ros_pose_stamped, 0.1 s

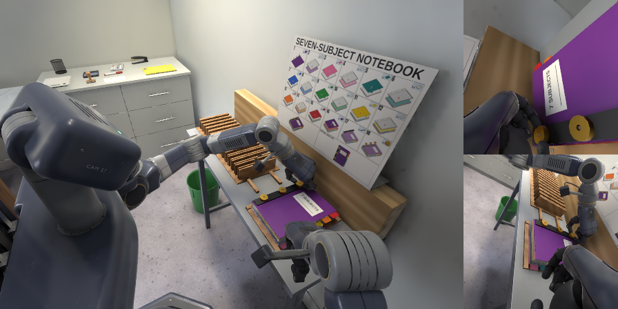R 368 -147 115, 0 0 -100, 46 89 0, 19, tips 17 24 106, 17 70 108, 6 44 74, -10 41 66, -21 39 60. L 598 71 46, 31 14 -94, -40 92 1, 9, tips 17 -29 106, 18 -63 107, 7 -43 70, -10 -40 62, -21 -40 56. Base. Camera 133 -320 594, 37 71 -60, 88 -47 -1
right_pose: {position: {x: 0.3681, y: -0.1472, z: 0.1149}, orientation: {x: 0.237, y: 0.972, z: -0.001, w: 0.002}}
right_gripper: {position: 0.0186}
right_thumb: {thumb_x: 0.0172, thumb_y: 0.0236, thumb_z: 0.1065}
right_index: {index_x: 0.0173, index_y: 0.0704, index_z: 0.1077}
right_middle: {middle_x: 0.0063, middle_y: 0.0438, middle_z: 0.0739}
right_ring: {ring_x: -0.0098, ring_y: 0.0406, ring_z: 0.0659}
right_little: {little_x: -0.0212, little_y: 0.0387, little_z: 0.0597}
left_pose: {position: {x: 0.5977, y: 0.0713, z: 0.0459}, orientation: {x: -0.199, y: 0.964, z: 0.038, w: 0.170}}
left_gripper: {position: 0.0091}
left_thumb: {thumb_x: 0.0170, thumb_y: -0.0289, thumb_z: 0.1064}
left_index: {index_x: 0.0178, index_y: -0.0629, index_z: 0.1071}
left_middle: {middle_x: 0.0066, middle_y: -0.0431, middle_z: 0.0700}
left_ring: {ring_x: -0.0100, ring_y: -0.0403, ring_z: 0.0618}
left_little: {little_x: -0.0210, little_y: -0.0395, little_z: 0.0558}
base: {forward: 0.0000, left: 0.0000, turn_left: 0.000}

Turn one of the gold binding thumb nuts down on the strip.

right_pose: {position: {x: 0.3685, y: -0.1473, z: 0.1147}, orientation: {x: 0.237, y: 0.972, z: -0.001, w: 0.002}}
right_gripper: {position: 0.0184}
right_thumb: {thumb_x: 0.0172, thumb_y: 0.0237, thumb_z: 0.1064}
right_index: {index_x: 0.0172, index_y: 0.0705, index_z: 0.1076}
right_middle: {middle_x: 0.0063, middle_y: 0.0438, middle_z: 0.0740}
right_little: {little_x: -0.0209, little_y: 0.0386, little_z: 0.0597}
left_pose: {position: {x: 0.5983, y: 0.0688, z: 0.0448}, orientation: {x: -0.006, y: 0.985, z: 0.004, w: 0.174}}
left_gripper: {position: 0.0000}
left_thumb: {thumb_x: 0.0185, thumb_y: -0.0408, thumb_z: 0.1012}
left_index: {index_x: 0.0201, index_y: -0.0494, index_z: 0.1007}
left_middle: {middle_x: 0.0066, middle_y: -0.0431, middle_z: 0.0670}
left_ring: {ring_x: -0.0100, ring_y: -0.0402, ring_z: 0.0592}
left_little: {little_x: -0.0202, little_y: -0.0401, little_z: 0.0547}
base: {forward: -0.0001, left: 0.0000, turn_left: 0.000}
